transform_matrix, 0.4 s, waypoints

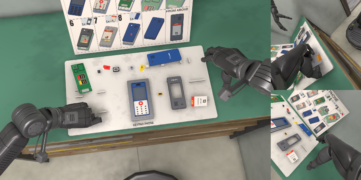R 507 -231 129, 0 0 -100, 94 34 0, 96, tips 15 -12 123, 21 106 124, 4 106 125, -13 107 122, -28 104 102. L 445 195 11, 24 -3 -97, 7 100 -1, 30, tips 16 -16 107, 16 -78 107, 6 -43 74, -10 -40 66, -21 -39 59. Base. Camera 250 44 892, 30 -3 -95, -13 -99 -1
right matrix: -0.343 0.939 -0.001 0.507 0.939 0.343 -0.002 -0.231 -0.002 -0.002 -1.000 0.129; gripper: 0.096; thumb: 0.015 -0.012 0.123; index: 0.021 0.106 0.124; middle: 0.004 0.106 0.125; ring: -0.013 0.107 0.122; little: -0.028 0.104 0.102
left matrix: -0.968 0.072 0.242 0.445 0.067 0.997 -0.027 0.195 -0.243 -0.010 -0.970 0.011; gripper: 0.030; thumb: 0.016 -0.016 0.107; index: 0.016 -0.078 0.107; middle: 0.006 -0.043 0.074; ring: -0.010 -0.040 0.066; little: -0.021 -0.039 0.059
base: 0.000 0.000 0.000

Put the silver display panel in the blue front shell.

right matrix: -0.340 0.940 0.001 0.507 0.940 0.340 0.006 -0.231 0.005 0.003 -1.000 0.129
left gripper: 0.022; thumb: 0.017 -0.022 0.106; index: 0.016 -0.073 0.107; middle: 0.006 -0.044 0.074
